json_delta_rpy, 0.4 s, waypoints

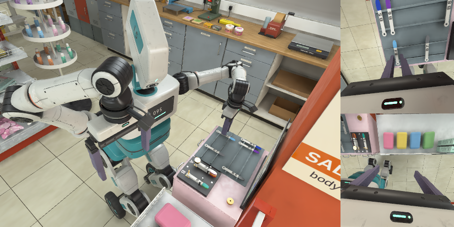R 336 -284 307, 0 0 -100, 0 -100 0, 128. L 350 273 41, 0 0 -100, 16 -99 0, 20. Base. Camera 645 -452 785, -51 54 -67, 69 72 6

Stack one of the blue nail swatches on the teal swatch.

{"right": {"position": {"x": 0.1, "y": -0.1, "z": -0.1}, "rotation": {"roll": -0.1, "pitch": 0.0, "yaw": 0.0}}, "left": {"position": {"x": -0.4, "y": 2.8, "z": -22.1}, "rotation": {"roll": 0.3, "pitch": 0.1, "yaw": 0.0}}, "base": {"forward": -0.1, "left": 0.0, "turn_left": 0.0}}
